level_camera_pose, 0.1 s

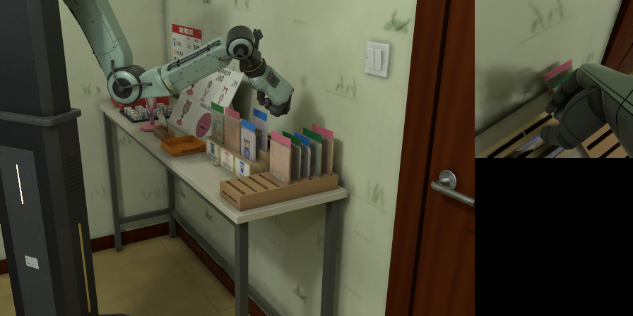R 102 384 1547, -10 72 68, 88 39 -28, 23, tips 18 26 149, 27 67 150, 5 67 150, -13 49 80. Base. Camera 1472, 0 34 94, 100 1 0
R525596637490572568588539472023t500500500i500500500m500500500r500500500 B500500500

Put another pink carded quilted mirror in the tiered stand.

R527597634508573568574541447022t500499500i500500501
